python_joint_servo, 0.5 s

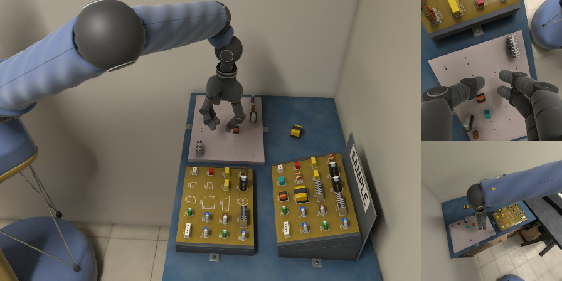R joints -11 125 1 113 -65 30 14, 569 -612 88, -3 4 -100, -32 95 5, 22, tips 0 -23 177, 15 21 179, -15 21 178. Torso joints 548. Base. Camera -195 -1270 928, 55 50 -67, 68 -73 0
arm.servo_j([-0.184, 2.190, 0.019, 1.973, -1.138, 0.523, 0.247])
arm.gripper.move(0.022)
arm.move_thumb(0.000, -0.023, 0.177)
arm.move_index(0.015, 0.021, 0.179)
arm.move_middle(-0.015, 0.021, 0.178)
torso.move(0.548)
base.move(0.000, 0.000, 0.000)

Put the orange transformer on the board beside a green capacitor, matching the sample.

arm.servo_j([-0.412, 2.243, 0.169, 1.835, -1.079, 0.523, 0.260])
arm.move_thumb(0.000, -0.022, 0.177)
arm.move_index(0.015, 0.022, 0.178)
